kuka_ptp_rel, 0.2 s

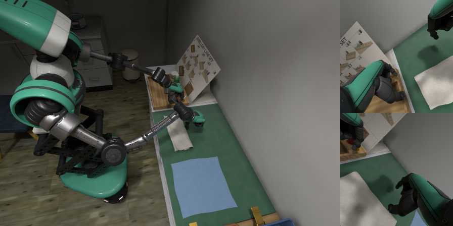R joints 54 27 -29 78 41 -73 -1, 655 -200 89, 0 -1 -100, 94 35 0, 32, tips 15 14 125, 15 79 125, 6 44 74, -10 40 66, -22 39 59. L joints 66 12 -60 81 24 -85 58, 608 -7 95, 0 -1 -100, -100 -7 0, 32, tips 15 -14 124, 15 -78 126, 6 -44 74, -10 -40 66, -22 -39 59. Torso joints 240. Base. Camera 373 -729 863, 18 62 -76, 98 -22 5

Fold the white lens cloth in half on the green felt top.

R: PTP_REL {A1 -5.24, A2 3.27, A3 1.56, A4 6.50, A5 -0.60, A6 0.33, A7 3.03}
R: GRIP(25.3)
R: SET_thumb({thumb_x -0.1, thumb_y -2.7, thumb_z 0.0})
R: SET_index({index_x 0.0, index_y -3.5, index_z 0.0})
L: PTP_REL {A1 -1.68, A2 -0.07, A3 -1.13, A4 2.04, A5 -0.66, A6 0.57, A7 0.22}
L: GRIP(27.2)
L: SET_thumb({thumb_x 0.0, thumb_y -2.1, thumb_z 0.0})
L: SET_index({index_x 0.0, index_y 0.1, index_z 0.0})
